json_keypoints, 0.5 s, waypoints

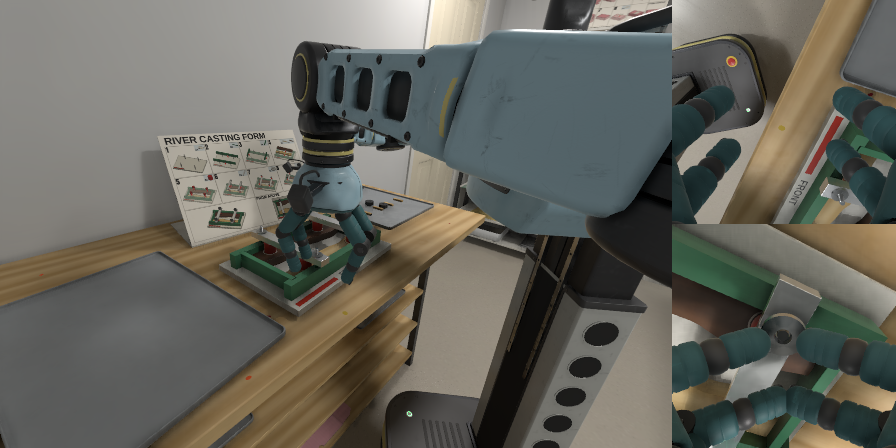R 473 -177 87, 0 1 -100, -11 -99 0, 12, tips 19 -14 109, 19 14 108, -19 7 108, -19 -4 108. L 394 238 171, 0 0 -100, 98 -22 0, 56, tips 19 36 131, 19 -36 131, -19 -36 131, -19 36 131. Base. Camera 351 587 376, 8 -92 -39, -99 -10 4
{"right": {"points": [472.9, -177.2, 207.0, 474.2, -160.9, 87.0, 470.8, -192.3, 86.9], "thumb": [18.6, -14.0, 108.7], "index": [18.6, 13.7, 107.6], "middle": [-18.6, 6.7, 108.0], "ring": [-18.6, -4.4, 108.1]}, "left": {"points": [393.7, 237.6, 291.4, 430.4, 229.3, 171.3, 356.7, 245.9, 171.4], "thumb": [18.5, 35.5, 130.7], "index": [18.6, -36.2, 130.7], "middle": [-18.6, -36.0, 130.8], "ring": [-18.6, 35.6, 130.8]}, "base": [0.0, 0.0, 0.000]}

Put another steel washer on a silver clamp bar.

{"right": {"points": [472.8, -177.4, 203.0, 473.5, -166.8, 83.1, 471.4, -186.7, 83.0], "thumb": [18.6, -9.0, 104.7], "index": [18.6, 7.1, 103.0], "middle": [-18.6, 0.0, 103.2], "ring": [-18.6, 2.3, 103.3]}, "left": {"points": [393.9, 237.7, 291.3, 430.8, 229.3, 171.2, 356.5, 246.1, 171.4], "index": [18.6, -36.5, 130.7], "middle": [-18.6, -36.3, 130.9], "ring": [-18.6, 35.9, 130.8]}, "base": [0.1, -0.1, 0.000]}
